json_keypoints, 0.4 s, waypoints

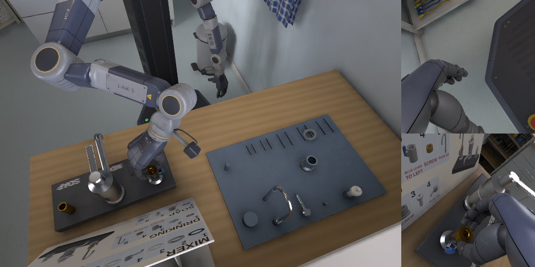R 544 -343 911, 1 -1 -100, -3 -100 1, 22, tips 14 28 124, 24 66 125, 6 65 125, -10 43 56, -22 42 51. L 83 240 435, -49 0 -87, -87 0 49, 96, tips 15 12 123, 21 -106 124, 4 -106 125, -13 -107 122, -28 -104 102. Base. Camera 812 -362 1505, -41 28 -86, 57 82 0
{"right": {"points": [543.6, -342.3, 1030.7, 545.1, -321.9, 910.5, 543.8, -364.2, 910.8], "thumb": [13.7, 28.1, 124.1], "index": [23.7, 65.7, 124.9], "middle": [6.2, 65.3, 124.9], "ring": [-10.0, 42.9, 56.4], "little": [-22.0, 41.8, 51.4]}, "left": {"points": [141.1, 239.7, 540.0, 31.9, 239.8, 463.5, 133.2, 239.8, 406.9], "thumb": [15.0, 12.0, 123.1], "index": [21.1, -105.7, 124.2], "middle": [4.0, -106.2, 125.3], "ring": [-12.6, -106.9, 121.5], "little": [-28.2, -104.4, 102.2]}, "base": [0.0, 0.0, 0.000]}

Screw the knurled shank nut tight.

{"right": {"points": [544.3, -342.5, 1031.0, 544.7, -329.4, 910.9, 543.6, -357.5, 911.1], "thumb": [16.2, 32.0, 124.1], "index": [23.2, 65.1, 125.3], "middle": [6.2, 64.4, 124.9], "ring": [-10.0, 43.7, 55.6], "little": [-21.6, 41.8, 51.4]}, "left": {"points": [140.5, 239.3, 540.3, 31.4, 239.4, 463.8, 132.7, 239.4, 407.3]}, "base": [0.1, 0.1, 0.000]}
